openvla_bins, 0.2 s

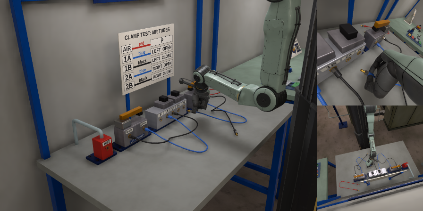R 192 43 1546, -17 95 26, 36 -19 91, 0, tips 22 42 128, 25 67 130, 8 54 76, -13 52 68. Base. Camera 689, -2 -92 -38

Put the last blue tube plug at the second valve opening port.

119 127 128 124 143 137 0 128 128 128 128 129 129 128 128 128 128 128 128 128 128 128
